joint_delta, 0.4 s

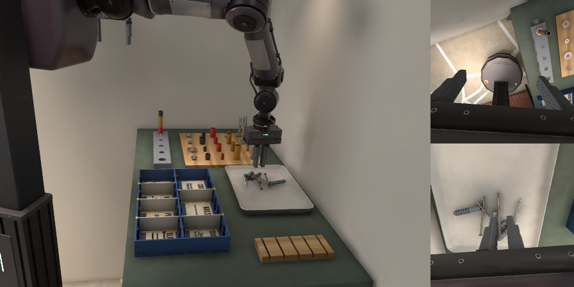R joints 25 90 -66 86 -49 3 58, 302 -573 85, 0 0 -100, -49 87 0, 13. L joints 122 12 -114 86 -76 32 161, 510 35 396, 0 0 -100, 0 -100 0, 110. Torso joints 917. Base. Camera -765 -666 571, 90 20 -37, 24 -97 6

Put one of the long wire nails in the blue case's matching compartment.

R497484499479503502495500 L500499500498500501500500 B500500500
